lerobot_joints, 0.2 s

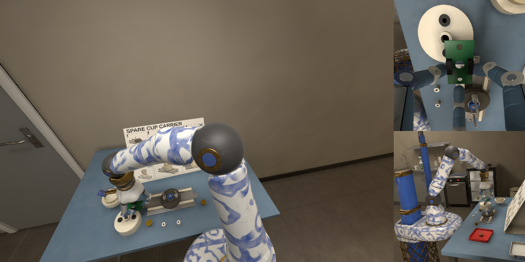R joints -18 24 41 106 -19 56 95, 331 339 97, 0 1 -100, 89 -46 0, 37, tips 0 -28 147, 26 15 147, -19 11 145. Torso joints 490. Base. Camera 26 139 679, 79 -11 -60, -14 -99 0
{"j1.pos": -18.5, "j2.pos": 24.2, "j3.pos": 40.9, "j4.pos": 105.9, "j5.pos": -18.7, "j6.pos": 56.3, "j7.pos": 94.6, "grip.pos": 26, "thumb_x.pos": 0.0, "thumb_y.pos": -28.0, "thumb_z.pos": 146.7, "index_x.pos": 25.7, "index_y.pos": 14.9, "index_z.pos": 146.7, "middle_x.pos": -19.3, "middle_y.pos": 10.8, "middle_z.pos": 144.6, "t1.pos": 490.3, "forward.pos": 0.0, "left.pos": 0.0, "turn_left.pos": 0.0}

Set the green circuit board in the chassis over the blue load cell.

{"j1.pos": -9.5, "j2.pos": 20.0, "j3.pos": 43.1, "j4.pos": 110.3, "j5.pos": -16.4, "j6.pos": 55.9, "j7.pos": 87.4, "grip.pos": 16, "thumb_x.pos": 0.0, "thumb_y.pos": -23.2, "thumb_z.pos": 145.2, "index_x.pos": 21.5, "index_y.pos": 9.3, "index_z.pos": 145.1, "middle_x.pos": -19.6, "middle_y.pos": 10.8, "middle_z.pos": 144.5, "t1.pos": 490.1, "forward.pos": 0.0, "left.pos": -0.2, "turn_left.pos": 0.0}
